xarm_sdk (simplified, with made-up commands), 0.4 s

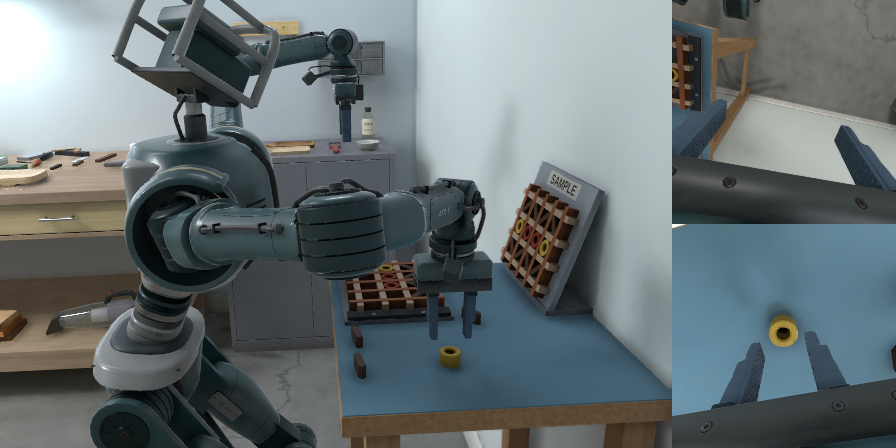R 431 -209 58, 0 0 -100, -100 0 0, 42. L 307 393 281, 0 0 -100, 0 100 0, 110. Base. Camera 235 -1035 491, 3 96 -29, 100 -4 -3
right.set_servo_cartesian([431.2, -208.9, 57.7, 179.9, 0.0, -90.0])
right.set_gripper_position(324)
left.set_servo_cartesian([306.7, 393.4, 280.8, -180.0, 0.1, -179.9])
left.set_gripper_position(850)
base.move(0.0, 0.0, 0.0)

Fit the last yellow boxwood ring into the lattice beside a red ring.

right.set_servo_cartesian([431.7, -209.5, 49.0, 179.9, 0.0, -90.0])
left.set_servo_cartesian([306.7, 393.6, 280.4, -180.0, 0.0, -179.9])
base.move(0.0, -0.2, 0.0)
